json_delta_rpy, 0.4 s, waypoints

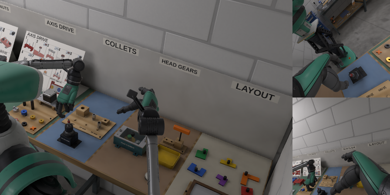R 431 -43 483, -4 85 -52, 94 21 27, 96, tips 15 -12 123, 21 106 124, 4 106 125, -13 107 122, -28 104 102. L 396 357 199, 18 7 -98, 91 36 19, 52, tips 15 -13 124, 24 -80 126, 6 -80 125, -10 -40 65, -22 -39 59. Base. Camera -179 -760 1148, 57 60 -57, 77 -63 10

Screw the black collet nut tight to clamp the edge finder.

{"right": {"position": {"x": 0.1, "y": -0.3, "z": -0.4}, "rotation": {"roll": 0.0, "pitch": 0.0, "yaw": -0.1}, "thumb": {"thumb_x": 0.0, "thumb_y": 0.1, "thumb_z": 0.0}}, "left": {"position": {"x": -24.4, "y": -8.6, "z": 41.9}, "rotation": {"roll": -0.2, "pitch": -13.8, "yaw": 10.9}, "thumb": {"thumb_x": -0.2, "thumb_y": -0.2, "thumb_z": 0.0}, "index": {"index_x": 0.0, "index_y": -0.2, "index_z": 0.0}, "middle": {"middle_x": -0.5, "middle_y": 0.4, "middle_z": 0.0}, "ring": {"ring_x": 0.0, "ring_y": 0.0, "ring_z": 0.8}, "little": {"little_x": 0.8, "little_y": 0.3, "little_z": -0.3}}, "base": {"forward": -0.7, "left": 0.0, "turn_left": 0.0}}
